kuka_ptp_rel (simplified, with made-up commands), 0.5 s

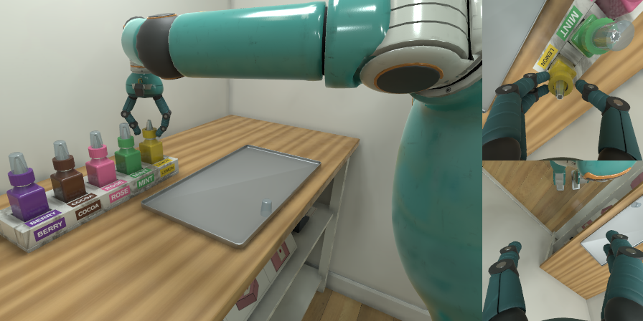R joints 111 53 -48 120 122 -108 11, 294 -84 1161, 0 0 -100, 0 100 0, 126, tips 0 -75 146, 12 74 147, -12 74 147. L joints 71 68 -46 54 -100 94 75, 551 517 929, 0 0 -100, 24 97 0, 39, tips 0 28 145, 12 -28 147, -12 -28 147. Torso joints 467. Base. Camera -246 528 1170, 87 -30 -39, -31 -95 3

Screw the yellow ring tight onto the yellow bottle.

L: PTP_REL {A1 0.16, A2 0.09, A3 0.01, A4 0.32, A5 0.03, A6 0.32, A7 0.89}
L: GRIP(30.4)
L: SET_thumb({thumb_x 0.0, thumb_y -4.1, thumb_z 0.0})
L: SET_index({index_x 0.0, index_y 5.1, index_z 0.1})
L: SET_middle({middle_x 0.0, middle_y 5.2, middle_z 0.0})
